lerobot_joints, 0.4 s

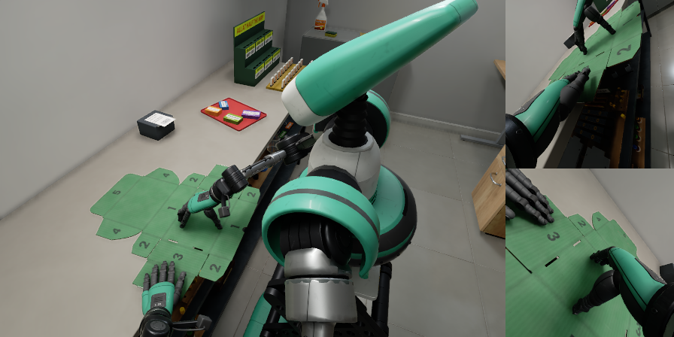R joints 43 24 -69 120 13 -86 55, 395 43 865, 4 -1 -100, 94 34 3, 96, tips 15 -13 123, 21 106 124, 4 106 125, -13 107 122, -28 104 102. L joints -34 58 14 117 102 -42 -65, 355 274 817, 17 -23 -96, -56 78 -28, 28, tips 56 -104 75, 26 -143 98, 6 -151 105, -17 -143 99, -39 -121 88. Torso joints 274. Base. Camera 27 545 1594, 28 -72 -63, -92 -39 3
{"right_j1.pos": 43.1, "right_j2.pos": 24.2, "right_j3.pos": -68.6, "right_j4.pos": 119.7, "right_j5.pos": 12.7, "right_j6.pos": -86.1, "right_j7.pos": 55.0, "right_grip.pos": 100, "right_thumb_x.pos": 15.5, "right_thumb_y.pos": -13.0, "right_thumb_z.pos": 122.7, "right_index_x.pos": 21.1, "right_index_y.pos": 105.7, "right_index_z.pos": 124.2, "right_middle_x.pos": 3.7, "right_middle_y.pos": 106.4, "right_middle_z.pos": 125.0, "right_ring_x.pos": -12.5, "right_ring_y.pos": 106.7, "right_ring_z.pos": 121.6, "right_little_x.pos": -28.2, "right_little_y.pos": 104.4, "right_little_z.pos": 102.2, "left_j1.pos": -33.6, "left_j2.pos": 57.6, "left_j3.pos": 14.4, "left_j4.pos": 117.0, "left_j5.pos": 102.0, "left_j6.pos": -42.2, "left_j7.pos": -64.8, "left_grip.pos": 29, "left_thumb_x.pos": 55.6, "left_thumb_y.pos": -103.6, "left_thumb_z.pos": 74.7, "left_index_x.pos": 26.5, "left_index_y.pos": -143.2, "left_index_z.pos": 97.7, "left_middle_x.pos": 5.8, "left_middle_y.pos": -150.7, "left_middle_z.pos": 105.2, "left_ring_x.pos": -17.2, "left_ring_y.pos": -143.2, "left_ring_z.pos": 98.7, "left_little_x.pos": -39.5, "left_little_y.pos": -120.9, "left_little_z.pos": 87.9, "t1.pos": 273.8, "forward.pos": 0.0, "left.pos": 0.0, "turn_left.pos": 0.0}

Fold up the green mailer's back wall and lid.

{"right_j1.pos": 42.8, "right_j2.pos": 24.2, "right_j3.pos": -68.9, "right_j4.pos": 119.2, "right_j5.pos": 12.7, "right_j6.pos": -85.8, "right_j7.pos": 55.1, "right_grip.pos": 100, "right_thumb_x.pos": 19.0, "right_thumb_y.pos": -12.9, "right_thumb_z.pos": 123.2, "right_index_x.pos": 21.1, "right_index_y.pos": 105.6, "right_index_z.pos": 124.3, "right_middle_x.pos": 4.7, "right_middle_y.pos": 103.4, "right_middle_z.pos": 127.0, "right_ring_x.pos": -12.6, "right_ring_y.pos": 106.7, "right_ring_z.pos": 121.6, "right_little_x.pos": -28.2, "right_little_y.pos": 104.3, "right_little_z.pos": 102.2, "left_j1.pos": -9.9, "left_j2.pos": 60.2, "left_j3.pos": 0.4, "left_j4.pos": 102.3, "left_j5.pos": 113.0, "left_j6.pos": -49.1, "left_j7.pos": -74.3, "left_grip.pos": 30, "left_thumb_x.pos": 55.4, "left_thumb_y.pos": -103.7, "left_thumb_z.pos": 74.7, "left_index_x.pos": 26.5, "left_index_y.pos": -143.6, "left_index_z.pos": 97.2, "left_middle_x.pos": 4.7, "left_middle_y.pos": -152.6, "left_middle_z.pos": 103.3, "left_ring_x.pos": -17.9, "left_ring_y.pos": -144.2, "left_ring_z.pos": 97.6, "left_little_x.pos": -39.8, "left_little_y.pos": -122.2, "left_little_z.pos": 84.8, "t1.pos": 273.1, "forward.pos": 0.0, "left.pos": 0.1, "turn_left.pos": 0.0}
